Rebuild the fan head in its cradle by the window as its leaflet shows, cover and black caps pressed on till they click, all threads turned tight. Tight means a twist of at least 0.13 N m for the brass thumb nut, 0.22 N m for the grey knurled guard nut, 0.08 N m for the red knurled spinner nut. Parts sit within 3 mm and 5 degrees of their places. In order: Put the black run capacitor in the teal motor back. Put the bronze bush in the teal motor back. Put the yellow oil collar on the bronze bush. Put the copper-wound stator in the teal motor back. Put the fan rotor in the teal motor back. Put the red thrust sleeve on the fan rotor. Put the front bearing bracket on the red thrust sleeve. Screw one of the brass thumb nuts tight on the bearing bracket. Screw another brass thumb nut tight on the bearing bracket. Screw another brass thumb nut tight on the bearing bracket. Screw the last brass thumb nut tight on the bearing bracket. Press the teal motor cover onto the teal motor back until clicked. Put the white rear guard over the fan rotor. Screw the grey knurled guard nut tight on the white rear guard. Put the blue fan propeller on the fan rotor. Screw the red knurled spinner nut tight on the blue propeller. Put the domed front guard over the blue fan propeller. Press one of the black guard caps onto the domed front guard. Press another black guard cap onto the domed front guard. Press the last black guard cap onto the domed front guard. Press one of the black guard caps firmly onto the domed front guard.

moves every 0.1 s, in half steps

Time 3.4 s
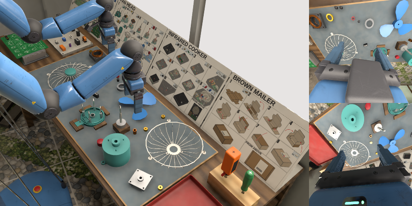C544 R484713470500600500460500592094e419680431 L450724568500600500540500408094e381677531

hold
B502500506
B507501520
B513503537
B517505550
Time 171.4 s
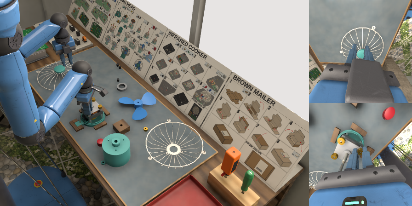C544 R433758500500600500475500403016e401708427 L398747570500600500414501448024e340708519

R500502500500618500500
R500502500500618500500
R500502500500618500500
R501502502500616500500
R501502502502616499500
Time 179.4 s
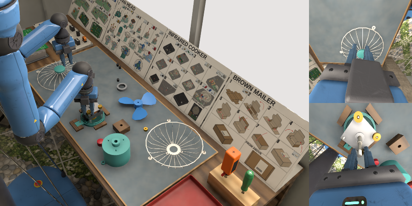C544 R434759500500600500600500503023e400708427 L398747570500600500414500448024e340708519

hold
hold
R500498500500450500500
R500498500500400500500
R500500500500386500500
R500500500500384500500
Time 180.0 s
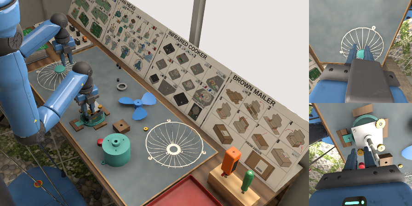C544 R434759500500600500574500567023e400708427 L398747570500600500414500448024e340708519

R500500500500384500500
R500500500500384500500
R499500498500384500500
R499500498500384500500
R500498500500384500500
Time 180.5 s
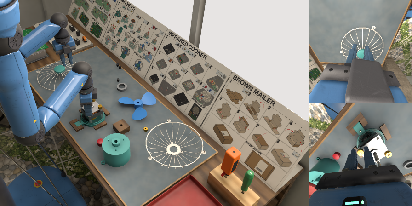C544 R434759500500600500472500596023e400708427 L398747570500600500414500448024e340708519

R500498500500384500500
R500500500500384500500
R500500500499384498500
R500500500499384498500
R500500500500384500500
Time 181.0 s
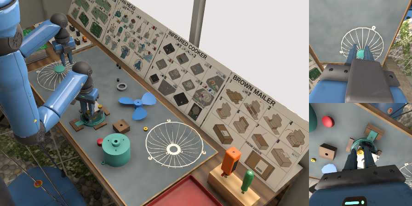C544 R434759500500600500402500517023e400708427 L398747570500600500414500448024e340708519

R500500500500384500500
R500500500500384500500
R500498500500384500500
R500498500500384500500
R500500500500384500500
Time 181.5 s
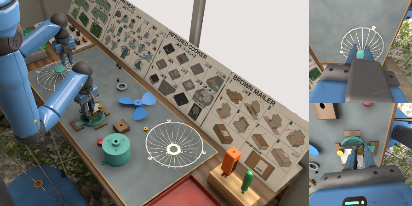C544 R434759500500600500441500419023e400708427 L398747570500600500414500448024e340708519

R500500500500384500500
R500500500500384500500
R500500500500384500500
R499500498500384500500
R499498498500392500477
